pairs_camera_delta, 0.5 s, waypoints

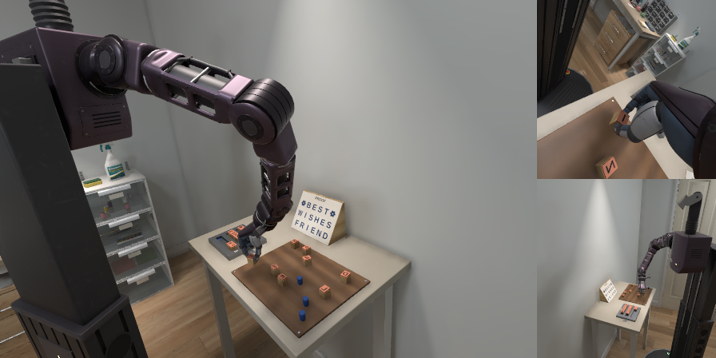R -47 217 755, 11 94 31, -83 -8 55, 9, tips 13 24 104, 13 54 105, 5 37 54, -8 34 49, -18 33 44. Base. Camera 491, -11 -95 -30

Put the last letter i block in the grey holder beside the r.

position x=-64 y=-24 z=+101 rotation rx=-5.4 ry=-42.2 rz=-13.8 grip=-9 thumb thumb_x=+1 thumb_y=+11 thumb_z=-3 index index_x=+2 index_y=-11 index_z=-3 middle middle_x=+0 middle_y=+0 middle_z=-1 ring ring_x=-1 ring_y=+1 ring_z=-2 little little_x=+0 little_y=+2 little_z=-1 | base forward=+0 left=+0 turn_left=+0.0
